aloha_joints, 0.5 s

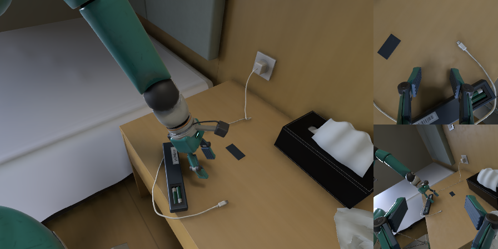R joints 31 50 71 61 91 75, 579 -258 844, 23 97 -8, 88 -24 -41, 96. L joints 8 53 107 62 6 51, 545 136 589, 30 -37 -88, -83 -55 -5, 51. Torso joints 375. Camera 316 -91 1058, 41 57 -71, 82 -57 2
[0.140, 0.931, 1.868, 1.076, 0.104, 0.893, 0.54, 0.541, 0.878, 1.237, 1.069, 1.584, 1.301, 1.00, 0.375]

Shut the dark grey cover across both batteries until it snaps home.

[0.029, 1.027, 1.674, 1.458, -0.168, 1.142, 0.73, 0.541, 0.878, 1.236, 1.069, 1.584, 1.301, 1.00, 0.375]
